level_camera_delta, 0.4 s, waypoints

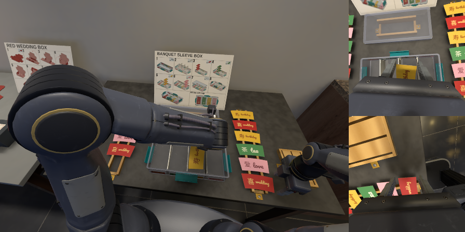R 398 602 184, 0 100 1, -27 0 -96, 62. L 104 519 331, 1 87 49, 96 13 -24, 58. Base. Camera 655, 0 76 65, 100 0 0

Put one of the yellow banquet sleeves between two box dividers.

R499500500500500500500 L505504501501496498495 B500500500
